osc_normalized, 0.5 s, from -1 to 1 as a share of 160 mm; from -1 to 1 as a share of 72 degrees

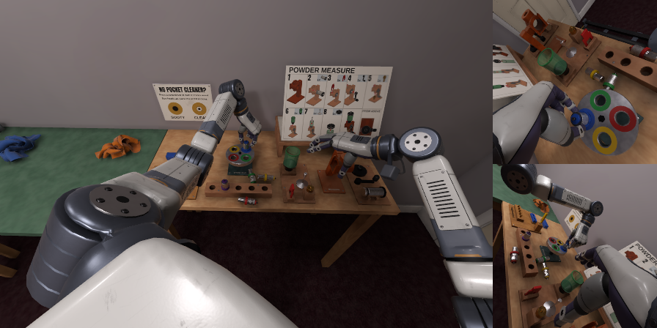R 577 149 1055, 0 34 -94, -1 94 34, 96, tips 15 -12 123, 21 106 124, 4 106 125, -13 107 122, -28 104 102. L 581 475 942, -8 19 -98, -37 91 21, 11, tips 15 -29 124, 15 -64 126, 7 -45 62, -10 -42 56, -22 -42 51. Base. Head 42 47. Camera 110 54 1484, 51 46 -73, 67 -74 0

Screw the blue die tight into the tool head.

[0.000, 0.000, 0.000, 0.000, 0.000, 0.000, -1.00, 0.000, 0.000, 0.000, 0.000, 0.000, 0.000, 0.000, 0.000, 0.000, 0.000, 0.000, 0.000, 0.000, 0.000, 0.000, -0.010, 0.004, -0.002, -0.003, 0.004, -0.772, 1.00, 0.000, 0.000, 0.000, 0.000, 0.000, 0.000, 0.000, 0.000, 0.000, 0.000, 0.000, 0.000, 0.000, 0.000, 0.000, 0.000, 0.000, 0.000, 0.000, 0.000]
